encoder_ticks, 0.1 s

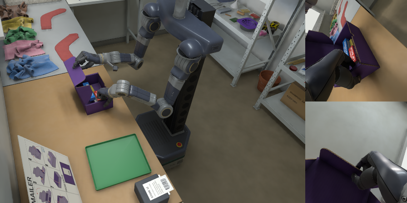R joints 1 20 -30 105 -47 -31 48, 601 -42 240, 91 11 -40, 40 5 91, 0, tips 16 40 121, 16 59 123, 7 45 63, -10 43 56, -22 41 51. L joints 14 28 -21 99 43 -94 -68, 497 83 50, 33 1 -94, -10 99 -3, 4, tips 12 -32 124, 16 -56 125, 7 -45 63, -10 -43 56, -22 -42 51. Torso joints 533. Base. Camera 771 1018 1087, -37 -59 -72, -89 45 10
2060,2275,1711,3245,1517,1698,2591,0,16,40,121,16,59,123,7,45,63,-10,43,56,-22,41,51,2204,2370,1813,3174,2536,982,1277,4,12,-32,124,16,-56,125,7,-45,63,-10,-43,56,-22,-42,51,533,0,0,2048

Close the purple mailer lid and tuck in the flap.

2071,2302,1687,3289,1631,1604,2489,19,15,22,123,15,74,125,7,44,68,-10,42,60,-21,39,54,2204,2370,1814,3173,2537,982,1276,18,14,-23,124,15,-69,125,7,-44,67,-10,-42,60,-21,-40,54,533,0,0,2048
